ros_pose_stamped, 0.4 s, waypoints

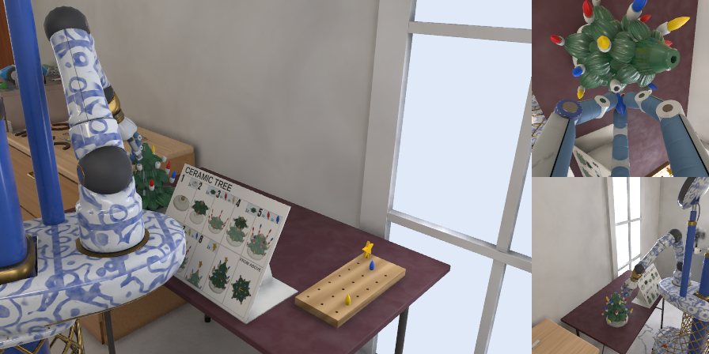R 200 500 983, 37 24 -90, 91 -30 30, 9, tips 0 -12 146, 11 6 146, -10 6 147. Base. Camera -26 -1046 1514, 38 85 -37, 92 -40 1
pose: {position: {x: 0.2002, y: 0.4997, z: 0.9826}, orientation: {x: 0.773, y: 0.593, z: 0.227, w: 0.018}}
gripper: {position: 0.0087}
thumb: {thumb_x: 0.0000, thumb_y: -0.0124, thumb_z: 0.1460}
index: {index_x: 0.0110, index_y: 0.0059, index_z: 0.1465}
middle: {middle_x: -0.0105, middle_y: 0.0060, middle_z: 0.1466}
base: {forward: 0.0000, left: 0.0000, turn_left: 0.000}

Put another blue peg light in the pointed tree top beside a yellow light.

pose: {position: {x: 0.2038, y: 0.5042, z: 0.9693}, orientation: {x: 0.772, y: 0.592, z: 0.231, w: 0.000}}
gripper: {position: 0.0000}
thumb: {thumb_x: 0.0000, thumb_y: -0.0048, thumb_z: 0.1421}
index: {index_x: 0.0008, index_y: -0.0007, index_z: 0.1404}
middle: {middle_x: 0.0010, middle_y: -0.0004, middle_z: 0.1403}
base: {forward: 0.0001, left: 0.0000, turn_left: 0.000}
